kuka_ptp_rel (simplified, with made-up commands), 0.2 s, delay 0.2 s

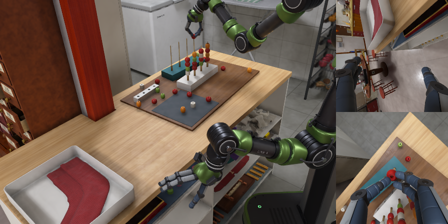R joints 58 39 84 32 -91 122, 466 -750 215, 6 -22 -97, -99 -10 -4, 6, tips 0 -11 144, 12 15 147, -12 9 145. L joints 15 5 113 0 -104 0, 592 354 103, 78 20 -60, -58 -15 -80, 126, tips 0 75 145, 12 -74 147, -12 -74 147. Torso joints 636. Base. Camera 581 1011 861, 3 -83 -56, -100 0 -6

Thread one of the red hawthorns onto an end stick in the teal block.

R: PTP_REL {A1 0.03, A2 -0.82, A3 -0.59, A4 0.03, A5 1.19, A6 -0.78}
R: GRIP(0.0)
